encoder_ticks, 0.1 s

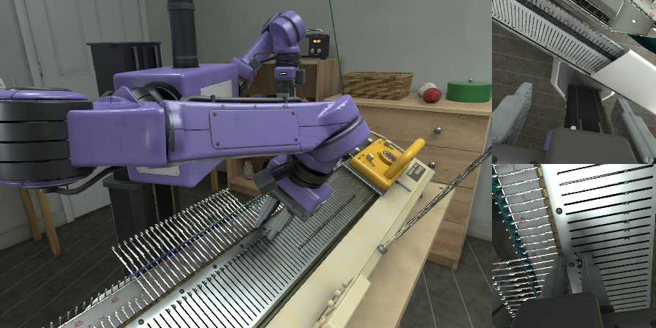R joints 130 75 50 121 -14 -121 15, 326 -281 168, -46 17 -87, 81 -30 -50, 19. L joints 150 52 68 139 103 101 -134, 275 135 279, 0 0 -100, 0 -100 0, 94. Torso joints 616. Base. Camera 445 -766 458, -29 90 -34, 95 30 -3
3527,2904,2618,3430,1885,669,2219,19,3759,2639,2826,3625,3218,3202,521,94,616,0,0,2048

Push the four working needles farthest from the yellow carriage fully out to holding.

3536,2888,2621,3412,1909,656,2222,18,3760,2641,2826,3627,3218,3202,521,94,617,0,0,2048
